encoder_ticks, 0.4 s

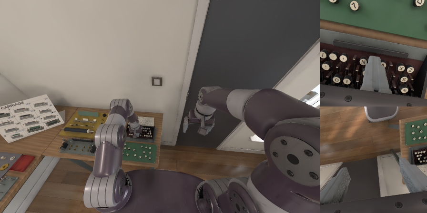R joints -11 -6 8 123 0 55 11, 321 -139 442, 0 0 -100, 0 100 0, 94. L joints 7 67 18 78 2 17 -9, 477 240 44, 0 -1 -100, 0 100 -1, 0. Torso joints 862. Base. Camera 21 7 928, 67 6 -74, 9 -100 0
1925,1980,2136,3450,2048,2674,2171,94,2130,2814,2252,2934,2066,2242,1948,0,862,0,0,2048

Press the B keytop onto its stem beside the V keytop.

1925,1988,2136,3443,2048,2676,2172,94,2130,2859,2247,2895,2067,2243,1947,0,861,0,0,2048
